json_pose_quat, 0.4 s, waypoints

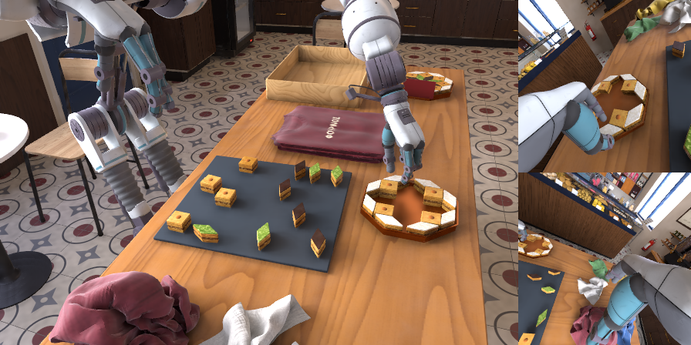R 573 -391 406, 0 0 -100, 100 0 0, 119, tips 21 -14 152, 30 130 154, 6 130 155. L 826 155 53, 1 0 -100, -88 48 0, 19, tips 21 -30 154, 22 -85 155, 9 -54 89. Base. Camera 1122 -764 652, -53 65 -54, 79 61 -5
{"right": {"position": [0.573, -0.391, 0.406], "rotation": [0.000, -0.707, -0.707, 0.000], "gripper": 0.119, "thumb": [0.021, -0.014, 0.152], "index": [0.030, 0.130, 0.154], "middle": [0.006, 0.130, 0.155]}, "left": {"position": [0.826, 0.155, 0.053], "rotation": [0.004, -0.509, 0.861, 0.001], "gripper": 0.019, "thumb": [0.021, -0.030, 0.154], "index": [0.022, -0.085, 0.155], "middle": [0.009, -0.054, 0.089]}, "base": [0.000, 0.000, 0.000]}

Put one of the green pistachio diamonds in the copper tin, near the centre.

{"left": {"position": [0.745, 0.028, 0.078], "rotation": [0.003, -0.433, 0.901, 0.002], "gripper": 0.021, "thumb": [0.021, -0.029, 0.153], "index": [0.022, -0.087, 0.154], "middle": [0.009, -0.054, 0.092]}}
